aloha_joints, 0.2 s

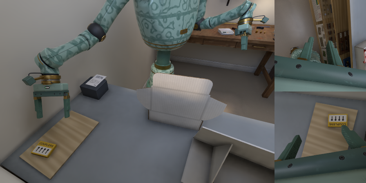R joints -23 33 60 75 71 -69 -7, 179 -755 155, 48 -34 -81, -58 -81 -1, 98. L joints -5 12 10 125 68 -113 51, 377 269 211, 44 -27 -85, 9 -93 34, 32. Torso joints 534. Base. Camera 671 -684 559, -64 42 -64, 58 82 -4
[-0.094, 0.208, 0.177, 2.184, 1.195, -1.977, 0.885, 0.29, -0.397, 0.572, 1.048, 1.307, 1.232, -1.197, -0.123, 0.89, 0.534, 0.000, 0.000, 0.000]

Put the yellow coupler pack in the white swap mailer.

[-0.093, 0.208, 0.176, 2.183, 1.194, -1.976, 0.884, 0.29, -0.305, 0.715, 1.034, 1.096, 1.164, -1.151, -0.067, 0.89, 0.535, 0.000, 0.000, 0.000]
